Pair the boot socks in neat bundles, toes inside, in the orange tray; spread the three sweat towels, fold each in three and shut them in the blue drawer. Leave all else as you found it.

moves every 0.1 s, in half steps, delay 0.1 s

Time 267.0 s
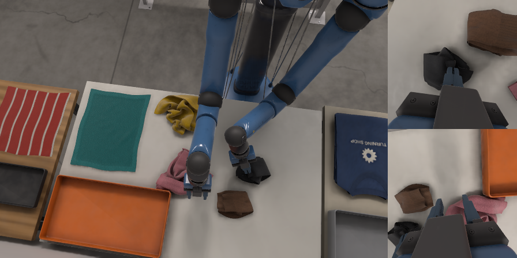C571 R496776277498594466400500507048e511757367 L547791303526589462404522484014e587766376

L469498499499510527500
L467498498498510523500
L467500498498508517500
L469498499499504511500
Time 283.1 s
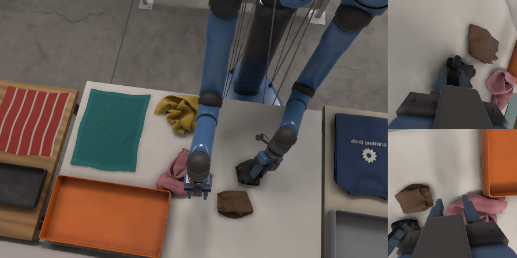C571 R496776277497594466400500507048e511757367 L557795298464580453412454488026e614781389

hold
L502502500500500500493
hold
L502504500500500498493
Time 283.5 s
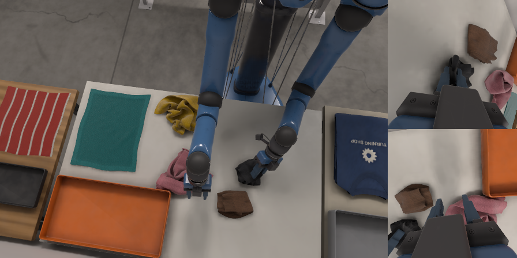C571 R496776277497594466400500507048e511757367 L556795298464580453413453488017e614781389

hold
hold
hold
L502504500502500500494
hold
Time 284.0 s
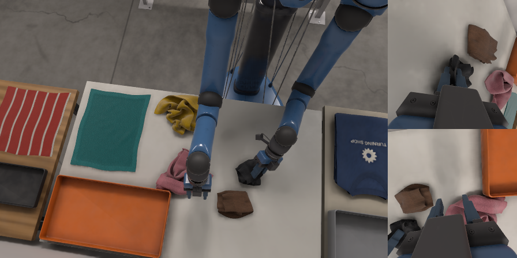C571 R496776277498594466400500507048e511757367 L556795298464580452412453488015e614781389

L500504500500500498500
R500500500500500500532 L500496500
L501482498499500496500
R502500500 L501464498496502493500
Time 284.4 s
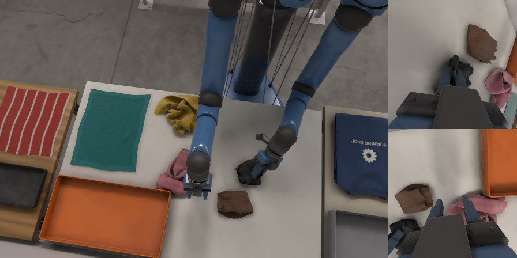C571 R496776277498594466400500507048e511757367 L557793298465580452412454488015e613781388

R505500497 L501446498492504492500
R510500498500498502500 L508438498490506492500
R512500497501496504500 L523442501490512492500
R516500496500496502500 L539448501490514494500
